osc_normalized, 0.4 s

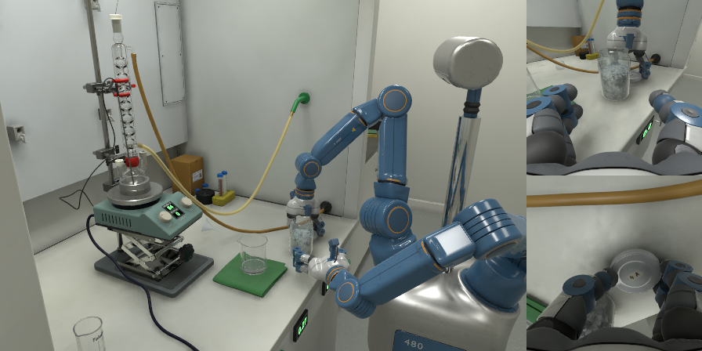R 52 -431 33, 6 -6 -100, -70 71 -8, 48, tips 0 -7 114, 15 64 118, -16 64 118. L 214 -317 61, -72 -70 -4, -70 72 0, 85, tips 0 54 116, 15 -53 117, -15 -53 117. Camera 1144 0 637, -84 -43 -34, -46 89 0

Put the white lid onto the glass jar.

[0.001, -0.004, 0.409, 0.059, 0.054, 0.001, 0.42, 0.000, 0.016, -0.018, 0.000, 0.000, 0.000, 0.000, 0.000, 0.000, 0.000, 0.000, 0.000, 0.000, 0.000, 0.000, -0.49, 0.000, 0.000, 0.000, 0.000, 0.000, 0.000, 0.000, 0.000, 0.000]
